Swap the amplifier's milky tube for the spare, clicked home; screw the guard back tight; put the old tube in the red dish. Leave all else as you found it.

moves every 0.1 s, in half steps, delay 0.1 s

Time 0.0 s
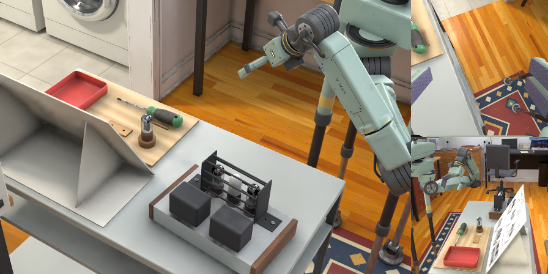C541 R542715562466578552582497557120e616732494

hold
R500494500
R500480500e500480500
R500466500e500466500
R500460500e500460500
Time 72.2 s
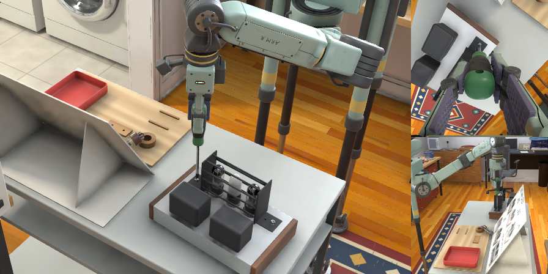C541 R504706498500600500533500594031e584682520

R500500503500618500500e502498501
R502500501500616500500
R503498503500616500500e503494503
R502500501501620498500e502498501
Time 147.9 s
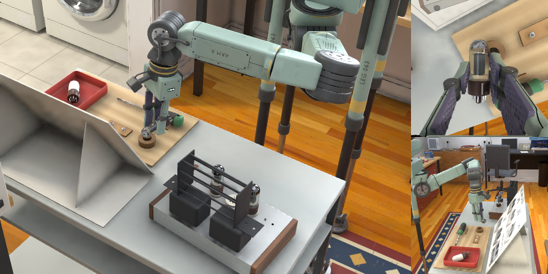C541 R489742539490599493443500582026e578690517

R603508515499490502500
R587518512500490500500
R570528510500492500500
R542536507
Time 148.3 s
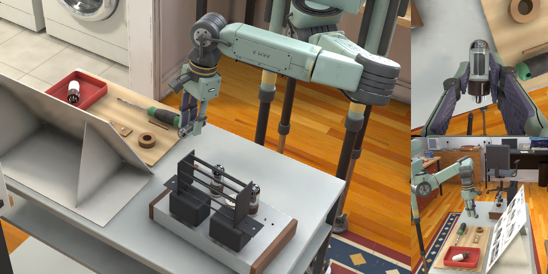C541 R505746541489599491438500579026e597692519

R519538503
R503526500
hold
hold
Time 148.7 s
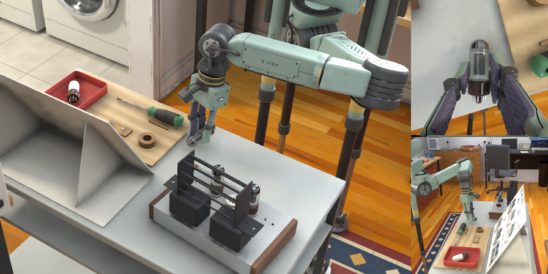C541 R507751542489599491438500578026e599694519

hold
R500510500500500500508
R500518500
R500522500
R502520501
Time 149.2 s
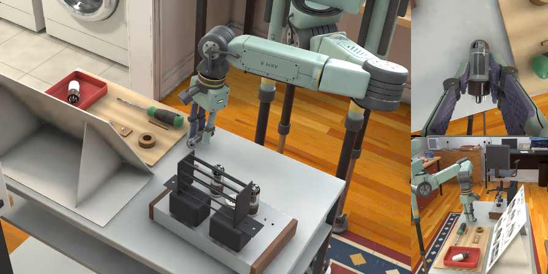C541 R507754542489599491438500578027e599695518

R502516501
R500512500
R500510500
hold
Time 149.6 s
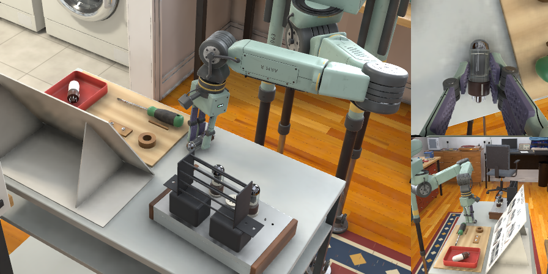C541 R507757542489599491438500578027e599696518

R500502500
hold
R500502500500500500519
hold
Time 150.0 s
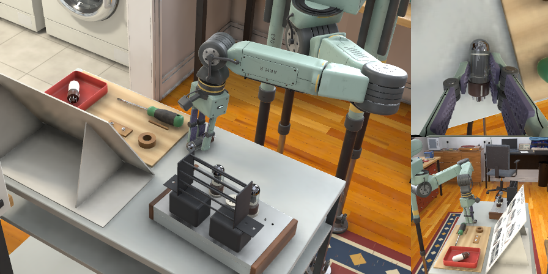C541 R507757542489599491438500578027e599696518

hold
hold
hold
hold
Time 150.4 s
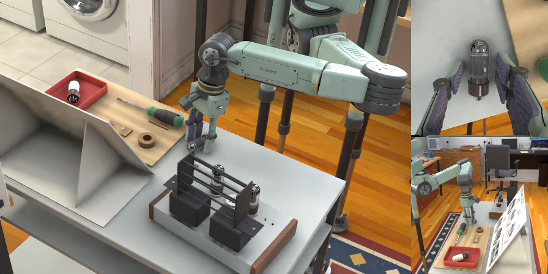C541 R507757542489599491438500578046e599697518

R500496500
R498478499501500498500
R498460499504498495500
R495460496514498483500
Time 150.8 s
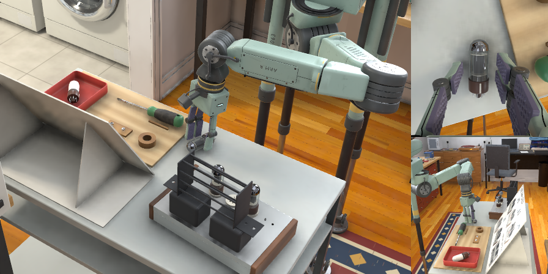C541 R507752542492599493437500578046e599694518

R491468492526500467500
R486476488536502455500
R485476490541500449500
R488482492536500455500
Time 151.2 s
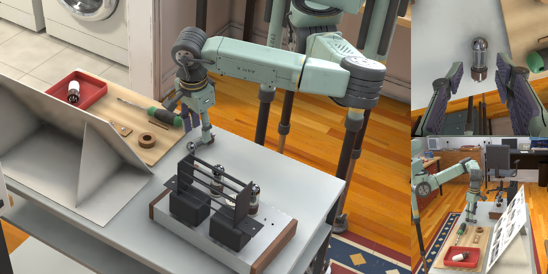C541 R505747540520596517438499578046e582692516

R490488494527500465500e428486504
R495494496514500480500e462480507
hold
hold
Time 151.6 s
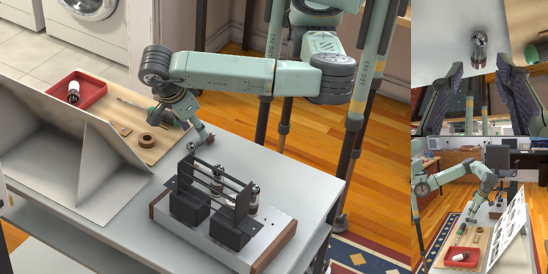C541 R503745539536589529438500578046e572691517

hold
R498514499
R498528499
R501540498
